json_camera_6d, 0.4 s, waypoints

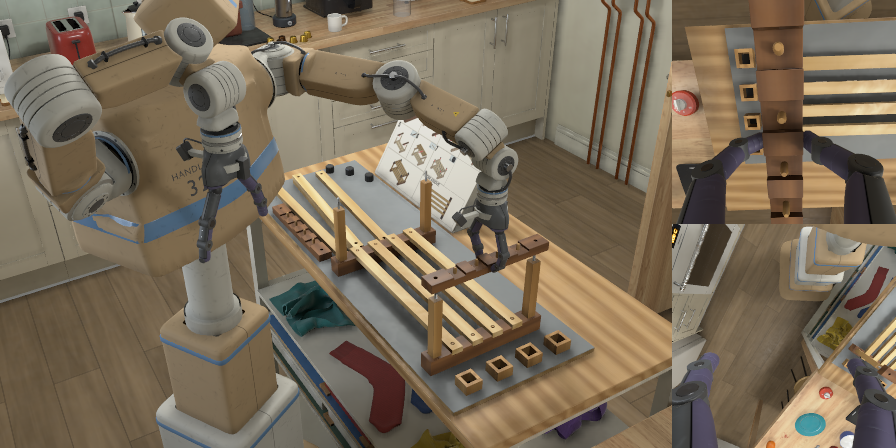R -159 9 1201, 5 85 53, 52 -47 71, 126, tips 0 -74 146, 0 74 147. L 313 75 1579, 5 85 53, -47 -45 76, 31, tips 0 23 145, 0 -24 146. Base. Camera 1161, -5 -85 -53
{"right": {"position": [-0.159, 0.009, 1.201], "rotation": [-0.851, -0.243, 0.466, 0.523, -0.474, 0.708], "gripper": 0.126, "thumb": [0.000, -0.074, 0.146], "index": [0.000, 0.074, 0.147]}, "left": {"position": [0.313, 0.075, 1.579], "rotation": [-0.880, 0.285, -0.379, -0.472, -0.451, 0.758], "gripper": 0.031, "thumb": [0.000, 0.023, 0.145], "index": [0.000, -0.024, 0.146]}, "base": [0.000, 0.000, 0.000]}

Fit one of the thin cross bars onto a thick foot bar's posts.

{"right": {"position": [-0.159, 0.009, 1.201], "rotation": [-0.851, -0.242, 0.466, 0.523, -0.474, 0.709], "gripper": 0.126, "thumb": [0.000, -0.074, 0.146], "index": [0.000, 0.074, 0.147]}, "left": {"position": [0.314, 0.082, 1.583], "rotation": [-0.881, 0.285, -0.378, -0.472, -0.450, 0.758], "gripper": 0.016, "thumb": [0.000, -0.009, 0.130], "index": [0.000, 0.022, 0.119]}, "base": [0.000, 0.000, 0.000]}
